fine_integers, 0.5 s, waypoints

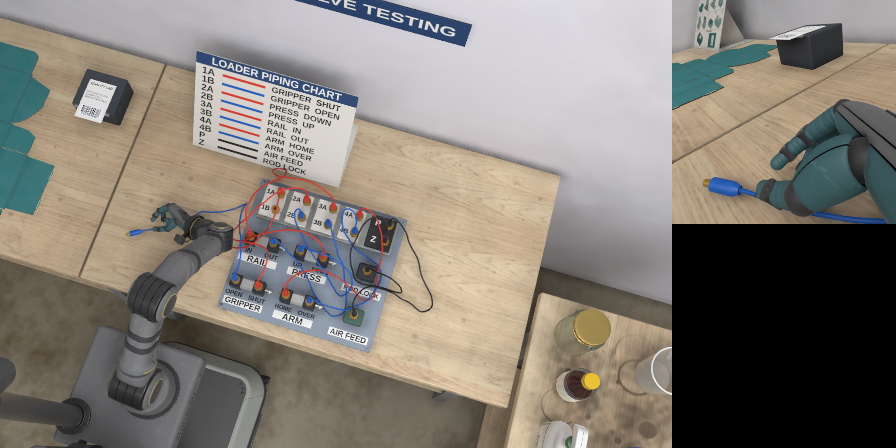R 460 133 28, -43 71 -55, 85 52 0, 5, tips 13 27 104, 13 52 105, 5 36 62. Base. Camera 38 -463 1957, 28 7 -96, 30 -95 2
46016,13346,2808,-10849,-19339,-5849,520,1303,2662,10445,1321,5235,10550,545,3648,6209,0,0,0

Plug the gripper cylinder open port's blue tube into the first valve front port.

44327,15916,137,-10761,-19273,-5740,509,1310,2631,10453,1327,5268,10546,544,3650,6221,6,-2,0
